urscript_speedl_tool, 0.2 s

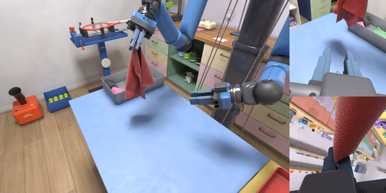R -44 205 548, -30 53 -79, 87 49 -1, 7. L 176 380 471, -87 35 35, 37 0 93, 27. Base. Camera 607, -2 62 79, 100 3 0

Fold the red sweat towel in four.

speedl(in_tool([-0.020, -0.004, -0.002, -0.29, -0.03, -0.39]), a=5) # right
rq_move(237) # right
speedl(in_tool([0.007, -0.014, 0.026, -0.02, 0.04, -0.01]), a=5) # left
rq_move(181) # left
set_base([0.000, 0.000, 0.00])
